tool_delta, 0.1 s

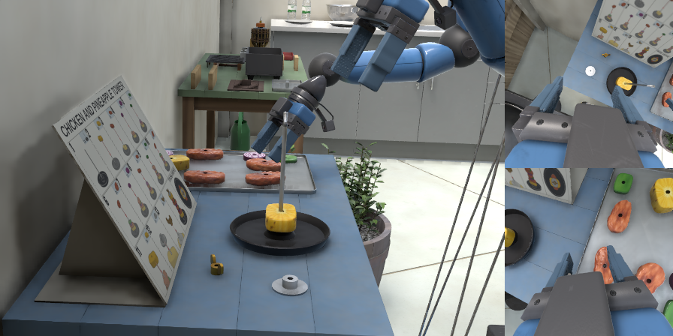R 45 385 1375, -56 77 -31, -48 0 88, 66. L 150 136 902, -45 88 -11, -24 0 97, 94. Base. Camera 474, 1 30 96, 100 -3 0

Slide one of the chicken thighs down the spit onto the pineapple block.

R486523499492501509500 L500500500 B500500500
